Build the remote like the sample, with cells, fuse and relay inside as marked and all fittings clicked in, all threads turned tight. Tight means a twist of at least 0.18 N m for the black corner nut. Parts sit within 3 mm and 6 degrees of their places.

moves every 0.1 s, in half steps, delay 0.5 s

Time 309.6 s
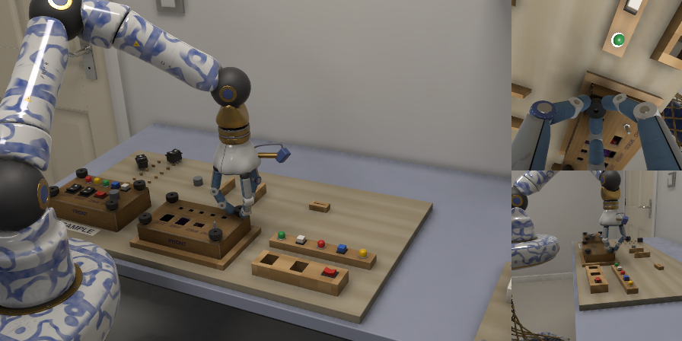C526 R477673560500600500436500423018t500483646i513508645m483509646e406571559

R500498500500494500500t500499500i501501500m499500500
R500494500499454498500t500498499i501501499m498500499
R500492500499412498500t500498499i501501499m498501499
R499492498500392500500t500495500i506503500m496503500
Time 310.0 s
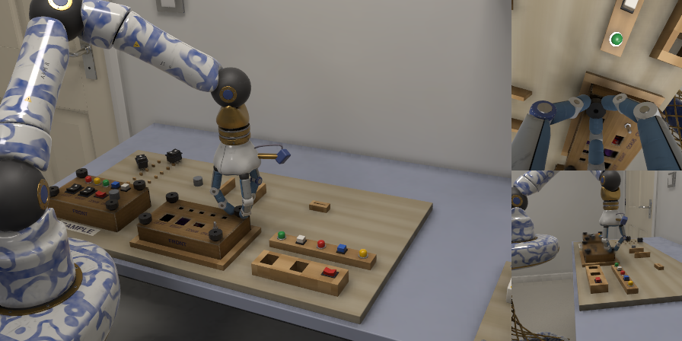C526 R477673560500600501435500424019t500483646i513508646m483509646e406571559

R500494500500390500500i506503501m497503500
R500496500500390500500m499501500
R500498500500388500500
R500500500500388500500e519482472
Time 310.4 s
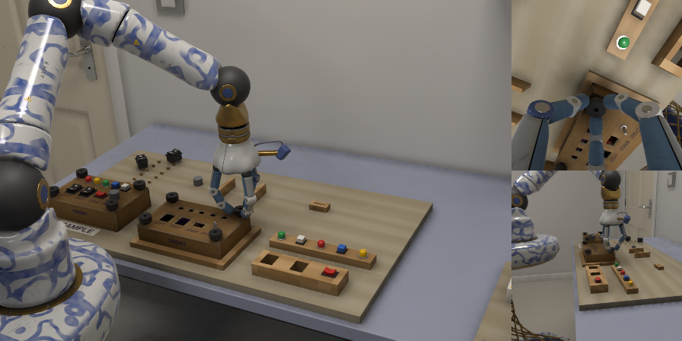C526 R477672560500600500453500412024t500480646i516509646m480510646e406570558

R500500500500388500500
R500500500500388500500
R502498499500390500500
R502498499500390500500
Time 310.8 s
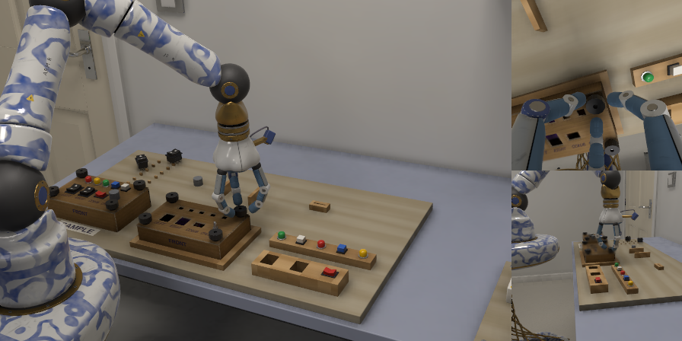C526 R477671560500600500534500406033t500476646i521512646m477513646e410563551

R500500500500388500500
R500500500500388500500
R499500498500390500500
R500498500500390500500
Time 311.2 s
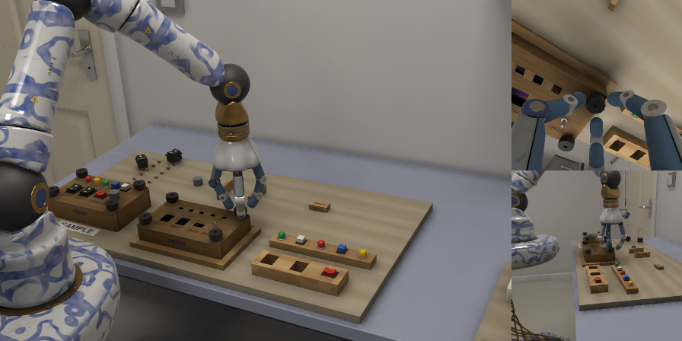C526 R477671560500600500593500464034t500475646i521512646m478512646e414559544

R500498500500390500500e513496482
R500500500500388500500
R500500500500388500500
R500500500500388500500
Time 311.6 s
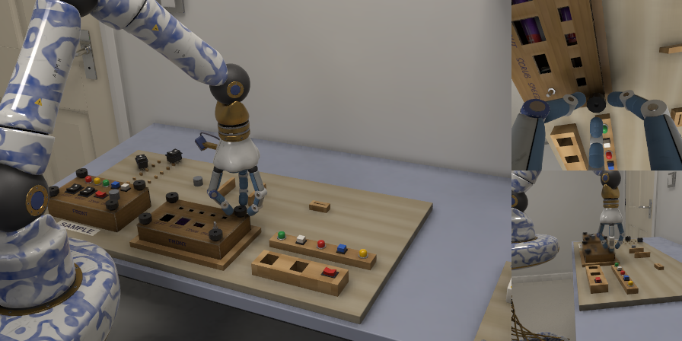C526 R477671560500600500589500546034t500475646i521512646m478512646e419556537

R500500500500390500500
R500500500500390500500
R500498500500388500500
R500498500499388498500
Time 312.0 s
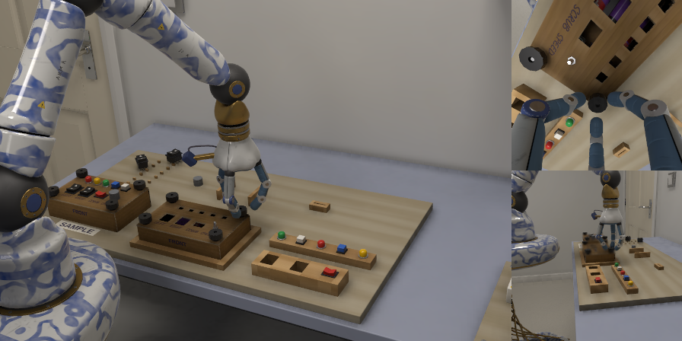C526 R477671560500600500525500597034t500475646i521512646m478512646e422555532

R500500500499388498500
R499504498500388500500
R499506498500390500500
R500506500500390500500
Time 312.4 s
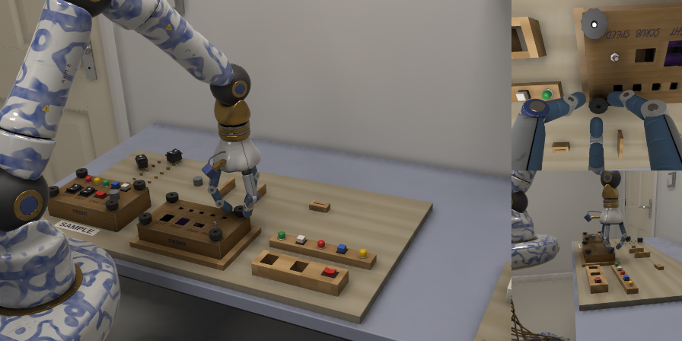C526 R477671560500600500444500583034t500475646i521512646m478512646e426554527

R500506500500396500500
R500504500500436500500
R500500500500478500500
hold
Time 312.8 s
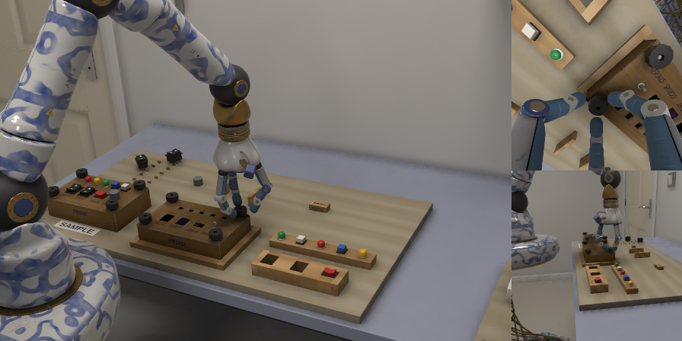C526 R477671560500600500401500512034t500475646i521512646m478512646e429554522

R500500500
hold
hold
hold
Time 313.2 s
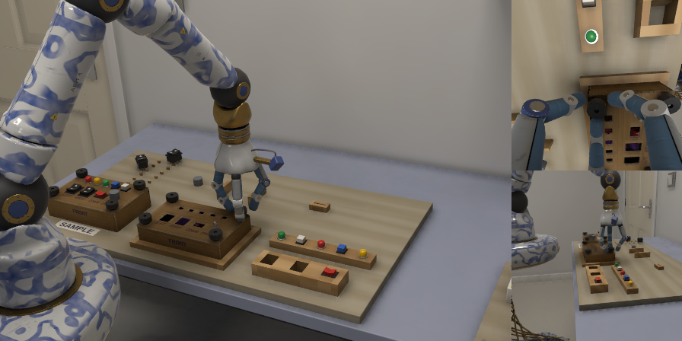C526 R477672560500600500411500454034t500475646i521512646m478512646e433554519

hold
R500502500
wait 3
Rt500504500i496498500m504498500
R498498501
Ri496498500
Rt500504500i496498500m504498500
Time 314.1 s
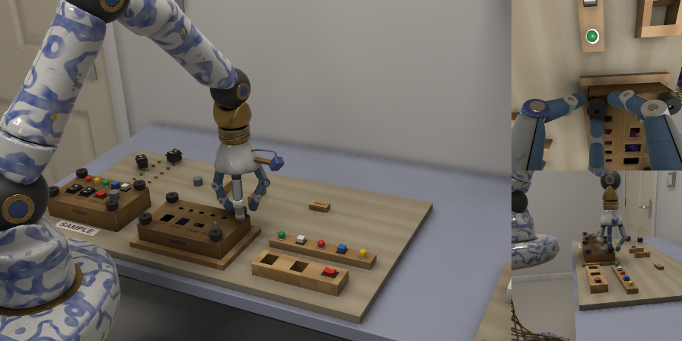C526 R477673560500600500411500454034t500475646i521512646m478512646e433555519

Ri496498500m504498500
Rt500504501i496497500m500501500
Rt500504501i500500499m499501500
Rt500504498i492496496m508495496
Rt500508495i486492493m516491493
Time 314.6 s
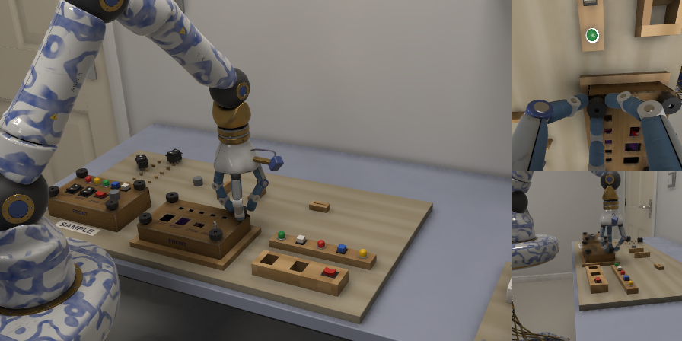C526 R477673560500600500411500454026t500479646i518510647m481511646e433554519

Ri487492493m515491493
R500500500500524500500t500509495i486492492m515491492
R500500500500570500500t500510495
R500500500500600500500i485492492
R500500500500610500500t500511495i484492492m515490492
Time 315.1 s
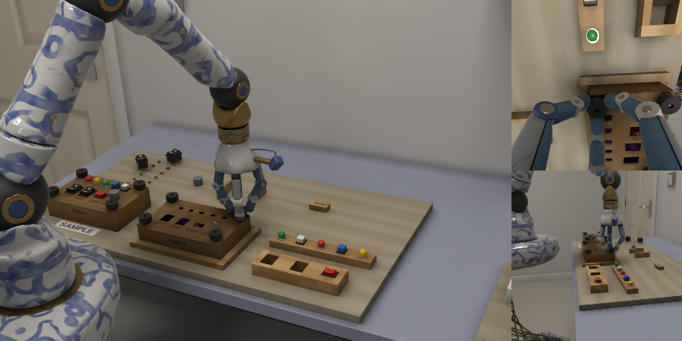C526 R477673560500600500411500454021t500483647i516510646m482510646e433554519

R502500499500610500500t500513494i482491490m517489491
R502500499500610500500t500514493i480489489m519488489
R502500499500610500500
R501500502500610500500m518488489
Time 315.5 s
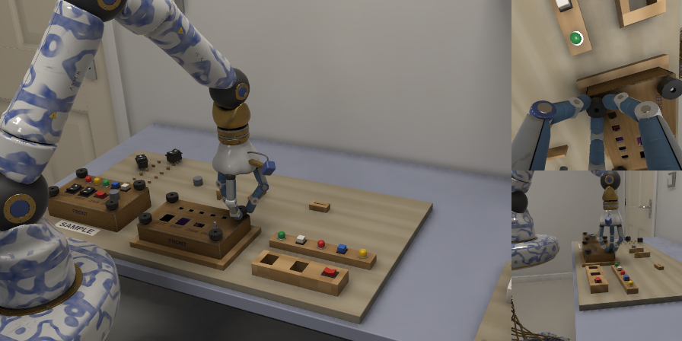C526 R476673560500600500401500487019t500483646i515508646m484510646e432554520

R501500502500612500500e481504528
R500500500500612500500
R500500500500610500500
R502500499500610500500
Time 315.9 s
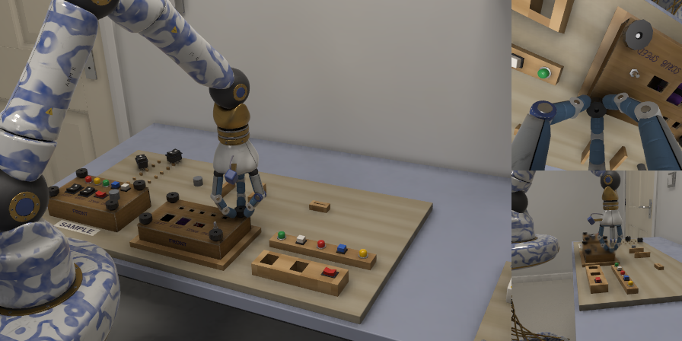C526 R476673560500600500417500556019t500483646i515509646m484510646e429554524

R502500499500610500500
R500500500500610500500
R502500499500612500500t500515492i480490488m517487489
R501500497500612500500e480510531
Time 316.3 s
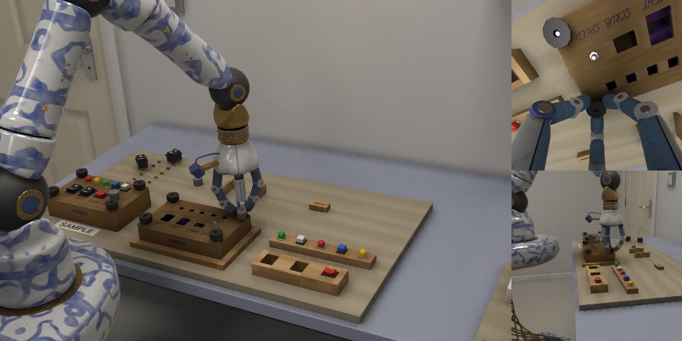C526 R476673560500600500497500600019t500483646i515508646m485510646e425555529

R499500498500610500500
R499500498500610500500
R499500498500610500500
R499500498500610500500
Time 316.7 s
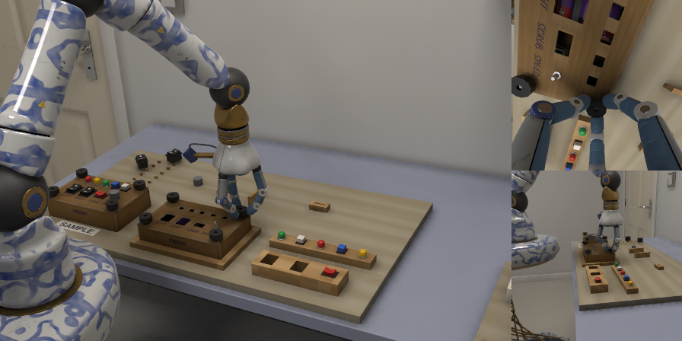C526 R476673560500600500565500576019t500483646i515508646m485510646e422556534

R499500498500610500500
R499500498500610500500
R499502498500610500500e477524537
R500500500500610500500
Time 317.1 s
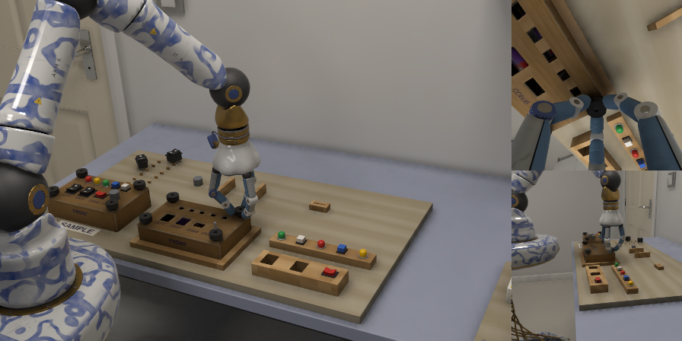C526 R477673560500600500600500491019t500483646i515508646m484509646e417558541

R498500501500610500500
R497500499501610502500
R497500499501610502500m517487490
R500502500500612500500
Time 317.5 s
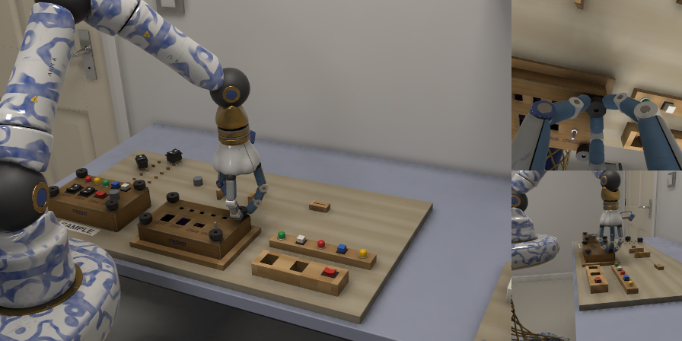C526 R477673560500600500568500427019t500483646i515508646m484509646e413561546

R500500500498586501500
R500500500498540501500
R500500500500510500500i482489489
hold
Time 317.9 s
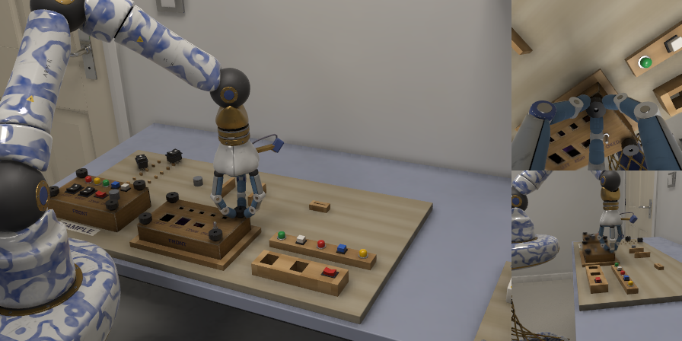C526 R477673560500600501481501402019t500483646i514508646m484509646e409566554

hold
R500500500500504500500t500508496i491494495m509493495
R500500500500510500500t500499500i499500500m501500500
Ri501501500m499500500
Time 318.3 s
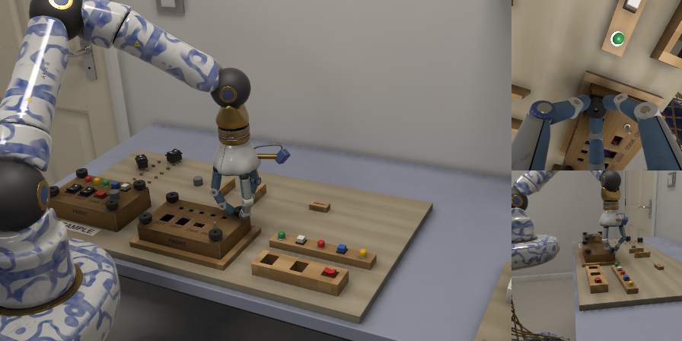C526 R477673560500600500436500423019t500483646i514509646m484509646e406571559

R501498502500496500500t500499500i501501500m499500500
R500492500500456500500t500498500i501501500m498500500e500490491
R500488500500414500500t500497500i501501500m498501500
R500490500500394500500t500495500i505503499m496502499
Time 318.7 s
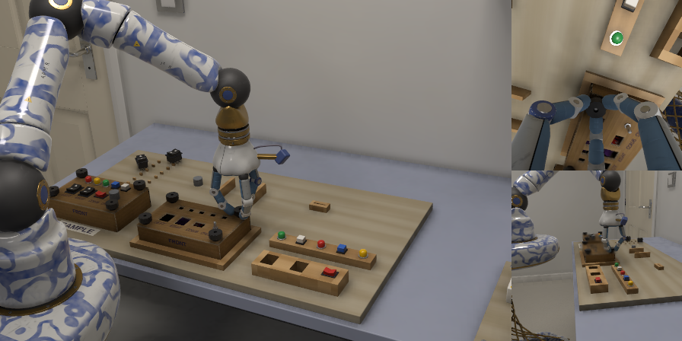C526 R477673560500600500434500425020t500482646i515509646m483509646e406570559

R500494500500392500500i505503500m497502500
R500498500500392500500i504502500m498502500
R500498500500392500500
R500498500500392500500
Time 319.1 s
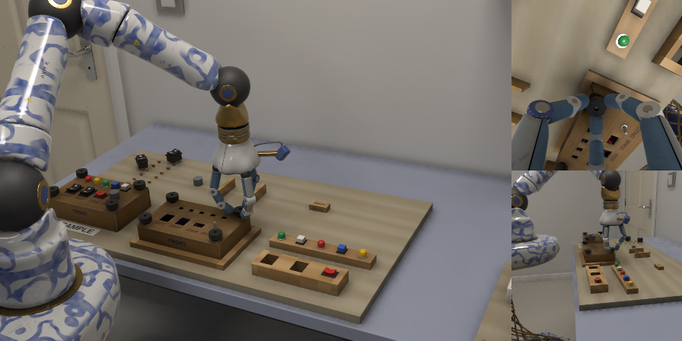C526 R477672560500600500452500412025t500480646i517510647m481510647e406570558

R502500499502392499500
R499500498500392500500e517484473
R499500498500394500500
R500500500500392500500
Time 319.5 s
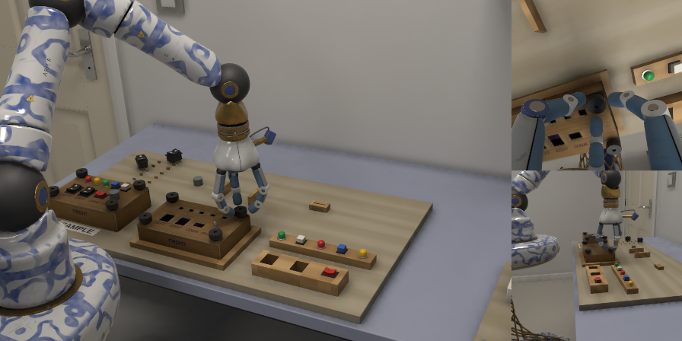C526 R477671560500600500531500405033t500475646i521513646m479512646e410563551

R502498499500392500500
R500498500500392500500
R500500500500392500500
R500500500500392500500
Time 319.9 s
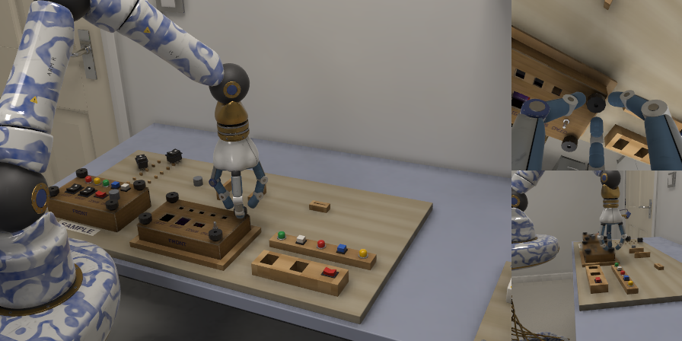C526 R477671560500600500586500449034t500475646i522513646m478512646e414559544

R500500500500392500500
R500500500500394500500e514496484
R500500500498394501500
R500502500498392501500
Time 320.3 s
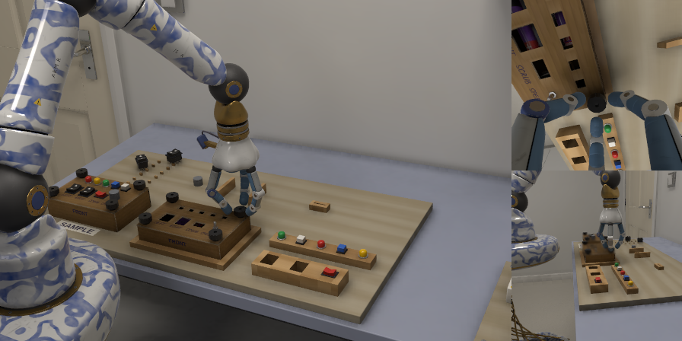C526 R476671560500600500592500538034t500475646i522513646m478512646e418556537

R500504500500392500500
R500506500500392500500
R500506500500400500500
R500504500500438500500
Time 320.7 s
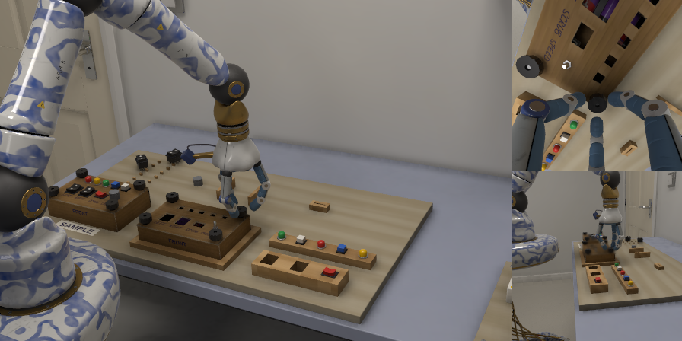C526 R477671560500600500535500594034t500475646i522513646m478512646e422555532

R500500500500478500500
hold
R500500500
Rt500501500i498499500m502499500
